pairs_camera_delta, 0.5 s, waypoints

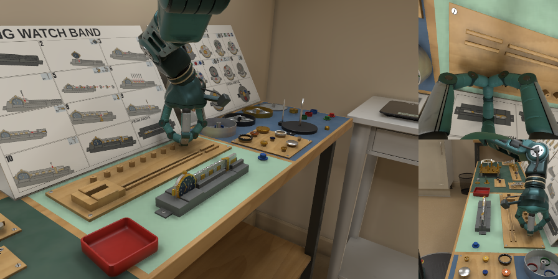R -63 9 787, -8 93 36, -78 17 -61, 0, tips 0 -9 137, 7 4 137, -6 4 137. Base. Camera 295, 3 -94 -35

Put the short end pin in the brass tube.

position x=-1 y=-4 z=-2 rotation rx=+0.6 ry=-2.3 rz=+0.6 grip=+1 thumb thumb_x=+0 thumb_y=+3 thumb_z=-2 index index_x=-3 index_y=-2 index_z=-2 middle middle_x=+4 middle_y=-2 middle_z=-3 | base forward=+0 left=+0 turn_left=+0.0
